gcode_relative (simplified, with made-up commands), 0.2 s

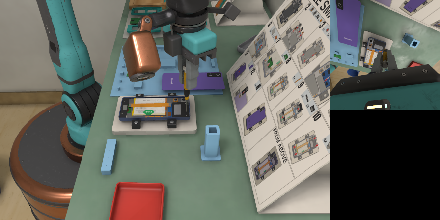R 518 -205 985, 1 0 -100, 80 -60 1, 15. Camera 679 -702 1364, -30 69 -66, 93 37 -3

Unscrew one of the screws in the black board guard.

G91 G1 X-0.3 Y-1.0 Z-0.4 A0.0 B0.2 C-24.0 S0.0
